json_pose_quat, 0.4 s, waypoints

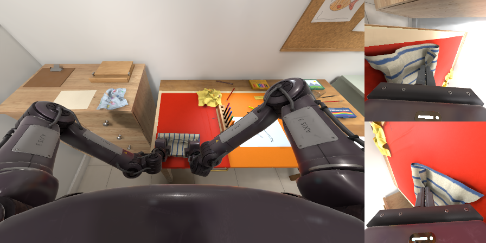R 405 -43 772, 76 14 -64, -64 0 -77, 2. L 418 89 772, 76 -13 -64, 64 0 76, 2. Base. Head 0 56. Camera 126 0 1408, 56 0 -83, 0 -100 0
{"right": {"position": [0.405, -0.043, 0.772], "rotation": [0.343, -0.662, 0.617, -0.253], "gripper": 0.002}, "left": {"position": [0.418, 0.089, 0.772], "rotation": [0.341, 0.660, 0.620, 0.255], "gripper": 0.002}, "base": [0.000, 0.000, 0.000], "head": [0.000, 0.977]}

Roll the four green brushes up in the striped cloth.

{"right": {"position": [0.407, -0.043, 0.771], "rotation": [0.342, -0.662, 0.617, -0.253], "gripper": 0.003}, "left": {"position": [0.419, 0.090, 0.770], "rotation": [0.341, 0.659, 0.620, 0.254], "gripper": 0.003}, "head": [-0.003, 0.977]}
